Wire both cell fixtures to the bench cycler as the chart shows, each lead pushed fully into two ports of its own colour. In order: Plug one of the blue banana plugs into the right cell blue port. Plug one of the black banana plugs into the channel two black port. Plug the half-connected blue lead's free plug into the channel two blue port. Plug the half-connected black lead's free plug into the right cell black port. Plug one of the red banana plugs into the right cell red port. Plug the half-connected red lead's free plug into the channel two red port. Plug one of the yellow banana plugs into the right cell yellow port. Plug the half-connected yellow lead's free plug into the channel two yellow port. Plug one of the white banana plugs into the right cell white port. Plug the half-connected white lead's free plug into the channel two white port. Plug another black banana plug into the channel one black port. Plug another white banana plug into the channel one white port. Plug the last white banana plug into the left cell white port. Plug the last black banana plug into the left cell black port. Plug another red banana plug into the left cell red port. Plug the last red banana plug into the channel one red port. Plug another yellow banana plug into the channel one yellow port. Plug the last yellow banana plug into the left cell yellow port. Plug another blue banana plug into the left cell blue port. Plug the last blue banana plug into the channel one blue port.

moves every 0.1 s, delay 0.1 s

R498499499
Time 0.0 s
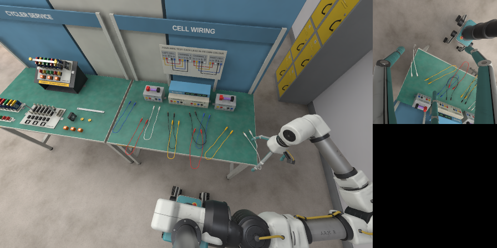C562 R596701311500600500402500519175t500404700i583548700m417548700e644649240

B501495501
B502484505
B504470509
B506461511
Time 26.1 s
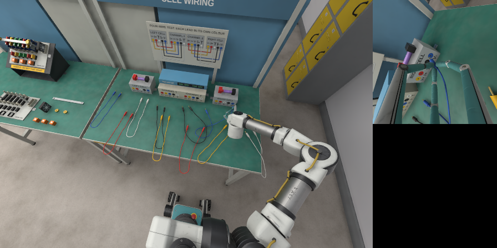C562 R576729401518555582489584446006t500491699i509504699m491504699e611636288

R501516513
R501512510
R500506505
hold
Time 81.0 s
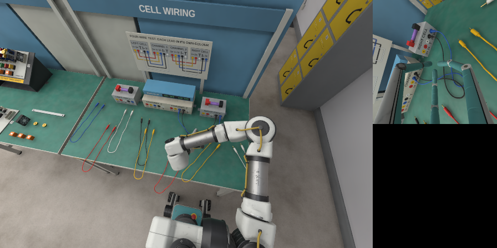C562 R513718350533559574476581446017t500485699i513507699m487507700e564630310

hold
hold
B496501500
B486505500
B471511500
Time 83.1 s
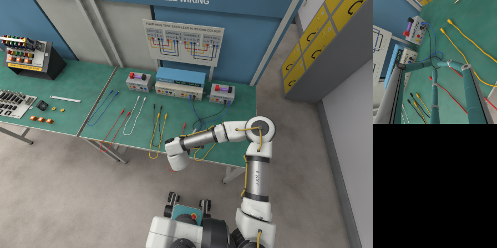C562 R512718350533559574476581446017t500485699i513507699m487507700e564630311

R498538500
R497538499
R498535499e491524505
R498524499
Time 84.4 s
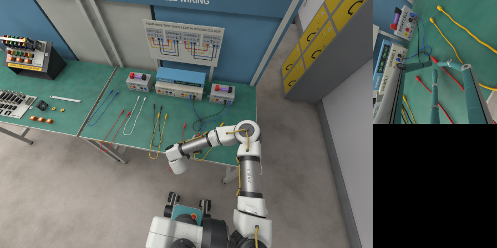C562 R513738351533559574477581446017t500485699i513507699m487507700e559644314

R508511512500498500500
R505510508
R503508505
hold
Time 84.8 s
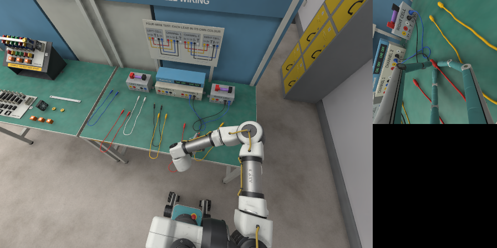C562 R515742355531559575478581446017t500485699i513507699m487507700e563645313

R499502501m500501500
Ri501502500
hold
Ri501503501m498503501
Rt500503500i498502501m501501501
Rt500505500i496500501m503500501
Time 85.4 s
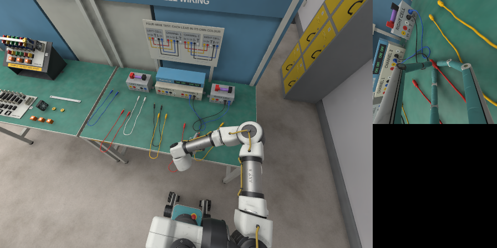C562 R515743356531559575478581446016t500485699i513505699m488505699e563646314

Rt500501500i499501500m501501500
Rt500503499i495499499m504499499
Rt500503499m504499499
hold
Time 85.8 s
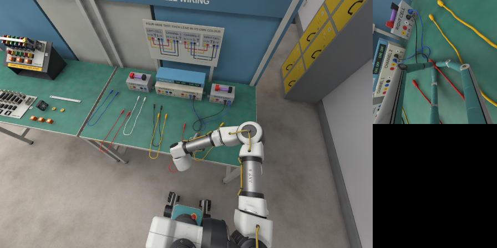C562 R515743356531559575478581446008t500489699i510504699m491504699e563646313

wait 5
R499499499
R499498499
R499497499
R499495499
R499495500
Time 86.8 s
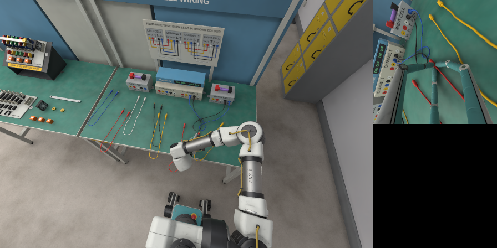C562 R515743356531559575478581446007t500491699i509504699m491504699e563646313

R499494499
R499495494
R500496490
R500496490
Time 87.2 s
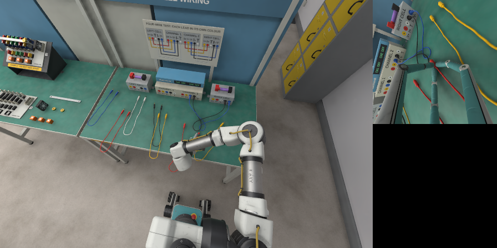C562 R515742355531559575478581446006t500491699i509504699m491504699e563645313

R499494494
R499487498e500491498
R499483499e503485498
R499485499
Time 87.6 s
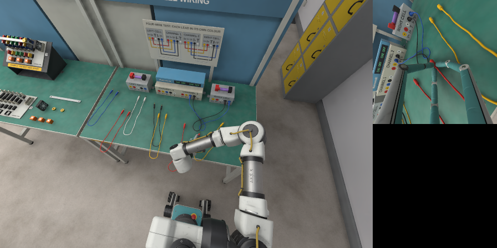C562 R515740353531559575478581446006t500491699i509504699m491504699e563644313

R499492499
hold
hold
hold
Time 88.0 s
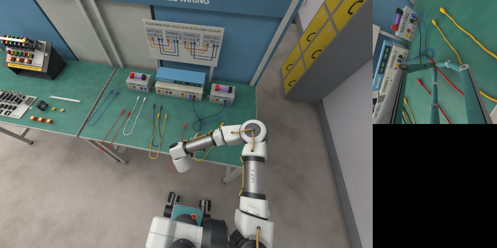C562 R515736353531559575478581446006t500491699i509504699m491504699e564640312

R502488506
R506478513
R512473524501499500500
R518478531501497500500
R524487540501495499500e532486488
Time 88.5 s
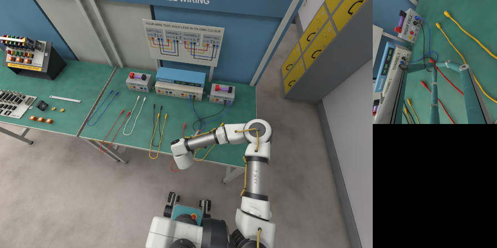C562 R517731357531559575478581446006t500491699i509504699m491504699e567637311

R529493546501494499500e533489487
R532496549501494499500e532494487
R533497550502494500500e531497487
R533498550502494500500e529501488
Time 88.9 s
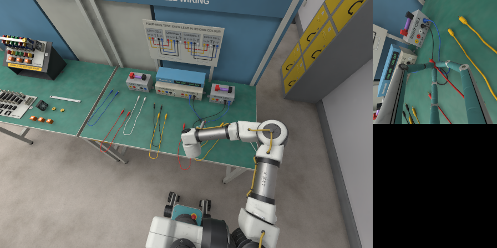C562 R526728372527558577482582445006t500491699i509504699m491504699e578632307

R533498550502494500500e528500488
R532498551502493500500e525502489
R533497551502493500500
R532499549502493499500
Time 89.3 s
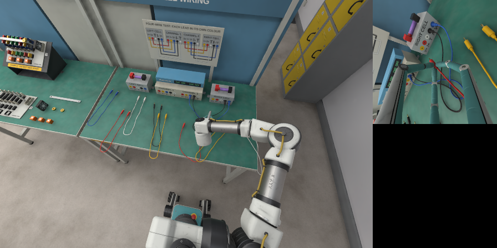C562 R537727390522556580485583446006t500491699i509504699m491504699e587632303

R530500547502494499500e514509495
R522505538e505511500
R514510529e500513503
R507515521500499500500e495515506
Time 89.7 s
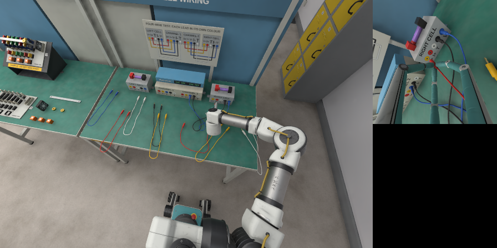C562 R547728407517555582490584446006t500491699i509504699m491504699e591635302

R503517517
R501512511
R500506505
hold
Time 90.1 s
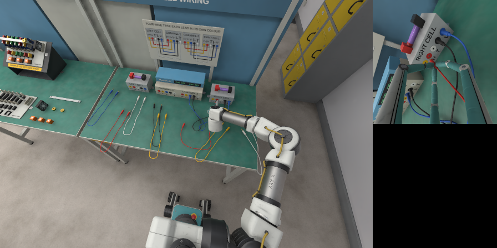C562 R549733413516555582490584446006t500491699i509504699m491504699e589639303

hold
hold
R501499499501499500500
R503498499
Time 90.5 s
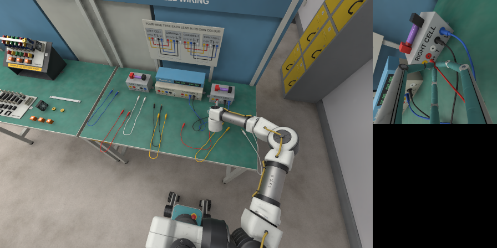C562 R549734414516555582490584446006t500491699i509504699m491504699e589640304

R503499501
R502498504501500500500
R501499506
R500498507
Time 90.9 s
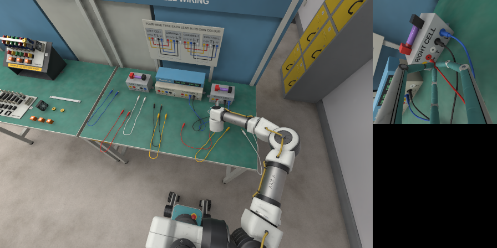C562 R550734415515554583490584447006t500491699i509504699m491504699e590640303

R500498505
hold
hold
hold
R500498503t500505498i492496497m509496497
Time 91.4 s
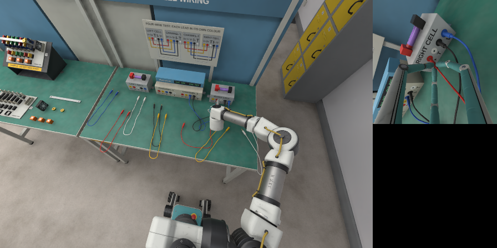C562 R550734416515554583490584447006t500491699i509504699m491504699e589641304

R501497506t500511496i483491493m517491493
R502496509499500500500t500517493i476487488m524487488
R502496510t500514494i476487488m524487488
R502496510t500506498i480490491m520490491
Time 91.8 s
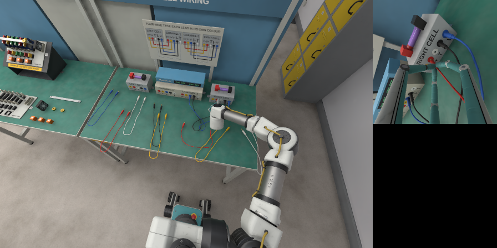C562 R551733418515554583490584447000t500498696i508504698m493503699e589641304

R502497509t500507498e495502503
R503497510t500508497i479488490m521488490e494500503
R503497511t500509497i478486489m523487489e494500503
Rt500509497i476485488m524485488e497503502
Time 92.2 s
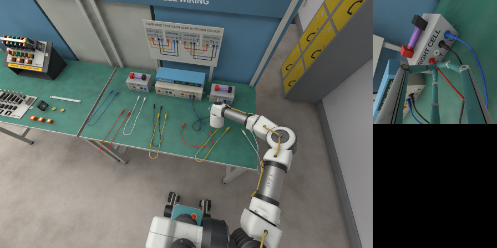C562 R551733420515555582490584446000t500500695i508506699m493505699e588641305

R503498508
hold
hold
R501498502
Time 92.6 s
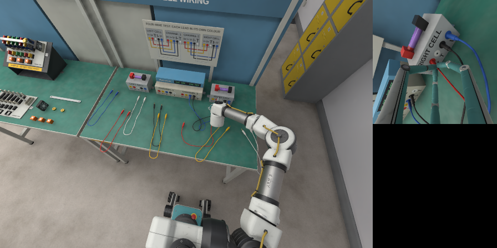C562 R551733421515555582490583446000t500500695i508506699m493506699e587641306

R500499500
R499500497
R499500495
R499500495
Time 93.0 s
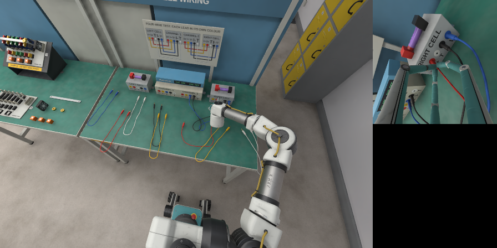C562 R551733420515555582490584446000t500499696i508505699m493504699e588641305

R499500496500501500500
Rt500508496i479489490m521489489
Rm521490490
Rt500507497i481491491m520491491
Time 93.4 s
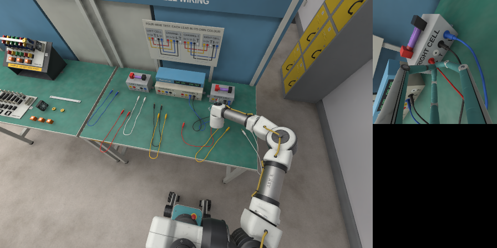C562 R551734419515554582490584447000t500499695i507501698m494501698e588641304

Rt500493504i499502501m501501501
Rt500497502i493498498m508498498
Rt500499501
Rt500496502i499502500m500502500
R500499499
Rt500496502
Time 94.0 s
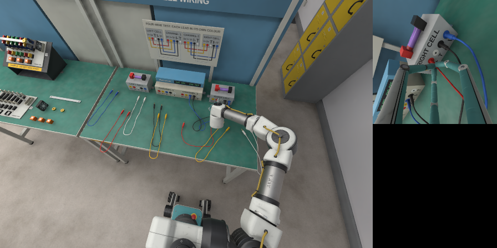C562 R551734419516554582490584447001t500496697i508502699m492502699e588641304

Ri500501501m501502500
Rm502502500
Ri500501500
R499499498t500494500i505504500m496506500
Rt500493500i506504500m494508500
R499497497m494507500
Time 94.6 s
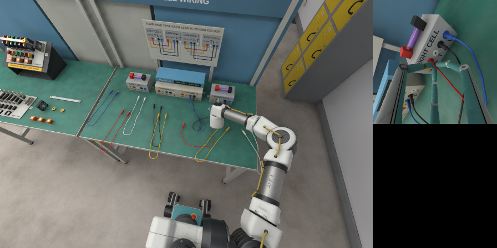C562 R552734419516555582490584446011t500488699i510506700m490506699e588641304

R498495496m498501500
R496487492m500498500
R494478486e504484495
R486475478500499500500e505479493
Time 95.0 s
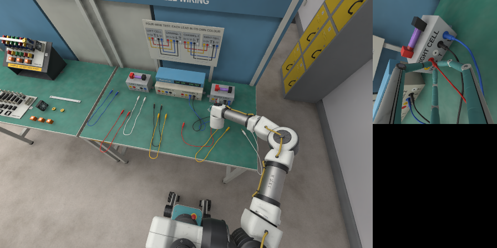C562 R551732417516555582490584446019t500485699i514508700m486509699e589640304

R473482470499496500500e502483495
R460493464499494500500e499489498
R451500460498493499500e494494502
R447503458498493500500e489498505
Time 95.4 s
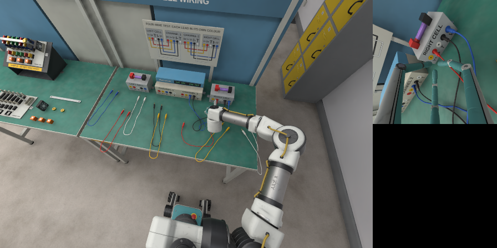C562 R544727409512555583492584446018t500485699i514508700m486508699e590634302

R445504458498493500500e485499507
R445504458499493500500e484500508
R445504458499492500500e480502509
R445504458499492500500e480502509
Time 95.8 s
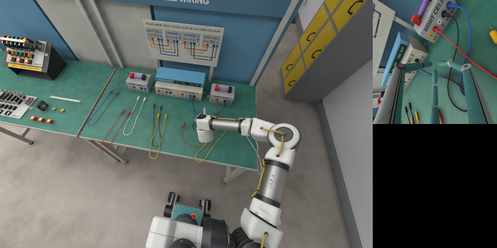C562 R526728395506556582496583444018t500485699i514508700m486508699e586633304

R446504458498492500500e476503510
R447505458498492500500e475504510
R448507460498493500500e474506511
R455511465499494500500e473511511
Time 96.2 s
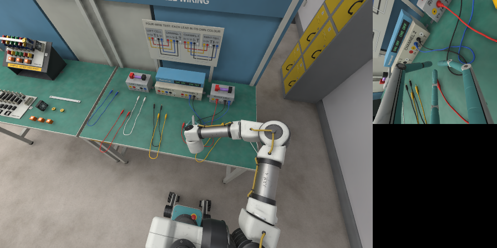C562 R507730380498558582502582442018t500485699i514508700m486508699e578633307

R462520470e473518512
R474522479
hold
R494505494
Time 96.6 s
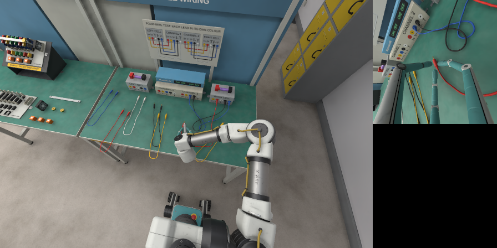C562 R494736369494559581505581441018t500485699i514508700m486508699e569637311

hold
hold
hold
R498500510500507500500t500497500i502501500m498501500
R496501520500514500500
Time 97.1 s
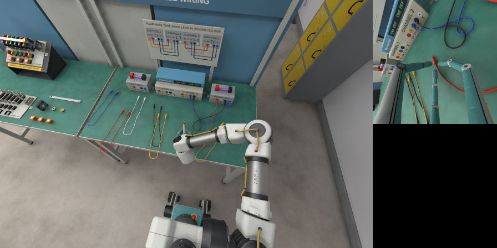C562 R493737368494559581505581442018t500485699i514508700m486508699e567639311

R494503527500520500500
R493504527500521499500e464519508
R494504524500519500500e466517506
R495506519500516500500
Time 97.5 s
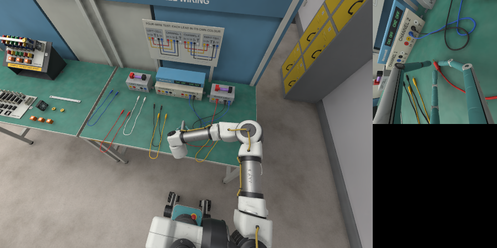C562 R492738376509559580493581442023t500482699i516509700m484509699e559644314

R497508512500510500500
R498509505
R500506501
R500503500
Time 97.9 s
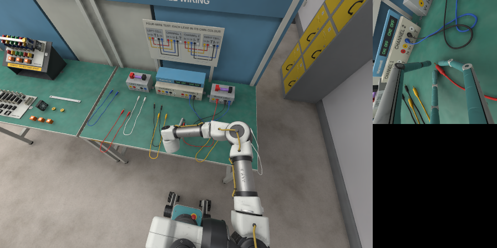C562 R492741381521559578485581443023t500482699i516509700m484509699e551649315

hold
R499500499
Ri500501500
Rt500502500i497499500m502500500
Rt500504500i495498500m504499500
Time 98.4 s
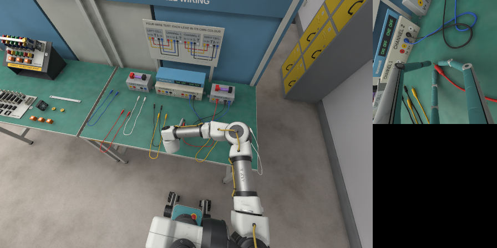C562 R492742381521559578485581443023t500482699i515508700m484508699e551649315

Rt500504500i495498500m504499500
Rt500504500i496498500m504498500
Rt500504500m504498500
Rt500502499i495498498m503498499
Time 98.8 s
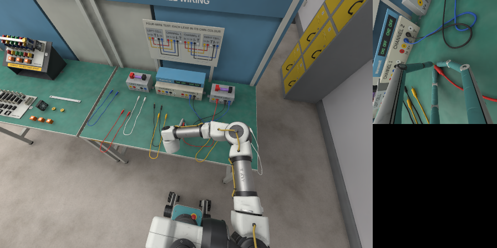C562 R492742381521559578485581443013t500488699i511506700m488507699e551649315

Rt500502499i494497497m504498498
hold
hold
hold
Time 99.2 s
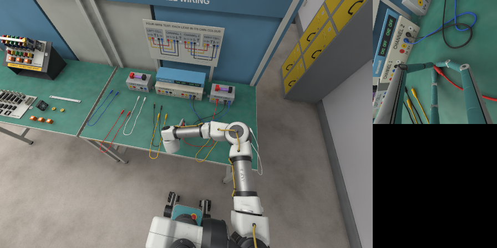C562 R492742381521559578485581443010t500490698i510504699m488505699e551649315

hold
hold
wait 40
R498499499
R494499498500496500500
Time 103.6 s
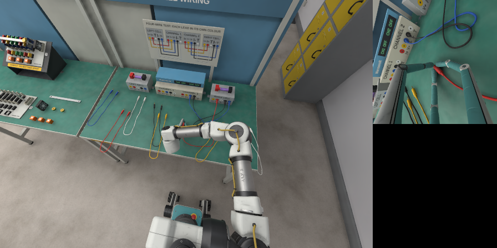C562 R492742381521559578485581443010t500490698i510504699m488505699e551649315

R490499497500491500500
R487499496500487500500
R487499496500487500500
R490499497500491500500
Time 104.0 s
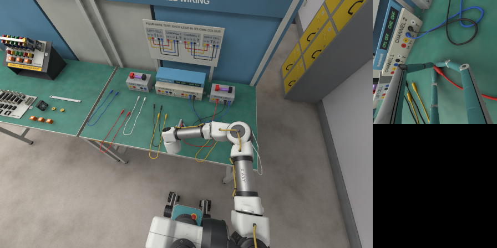C562 R490742381514559580490581442009t500490698i510503699m488505699e553649314

R494499498500495500500
hold
hold
hold
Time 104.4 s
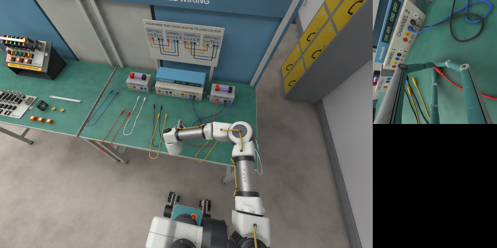C562 R487742380508559580494581441009t500490698i510503699m488505699e554648314

hold
Rt500499500
Rt500498500i498501499m502500499
Rt500495501i503504500m499502500
Rt500493501i505505501m497503501
Ri505504501m497503501
hold
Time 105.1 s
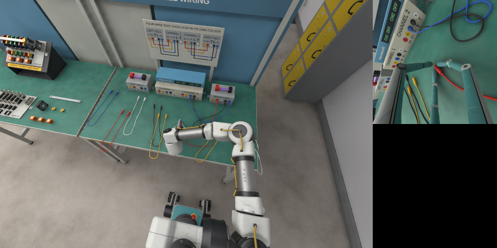C562 R487742380507559580494581441017t500485699i512507699m487507699e554648314

hold
hold
R499498499i502502501m498502500
R499492498
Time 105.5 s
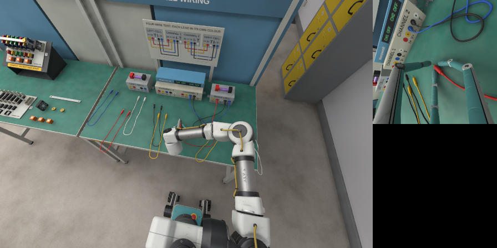C562 R487742380507559580494581441021t500482699i515508699m486508699e554648314

R499487493m498503500
R497486483i500501500m500501500e500489499
R496490471i499500500m501499500e497491499
R494493464e496493500
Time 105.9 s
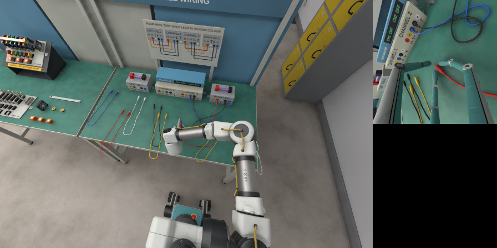C562 R487739378507559580494581441025t500482699i516510700m484510699e555645314

R495495465e496496500
R496496476
R498498488
hold
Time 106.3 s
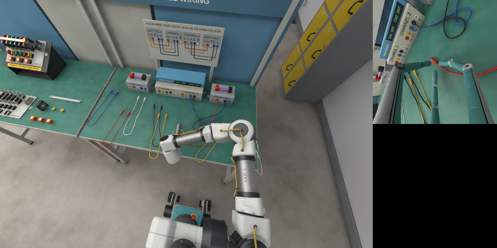C562 R485737367507559580495581441023t500482699i515509700m485509699e553643314

hold
hold
R500503506500497500500t500502500i498498499m502499500
R502507513500494500500t500505499i493495498m507496498
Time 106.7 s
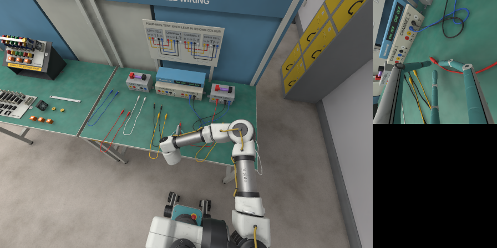C562 R485737366507559580494581441023t500482699i515509700m485509699e553643314

R503511519500493500500t500501500i498499500m502499500
R503511518500494500500t500505499i494496498m506497498
R501510513500496500500t500499501i502501501m498501501
R500508507
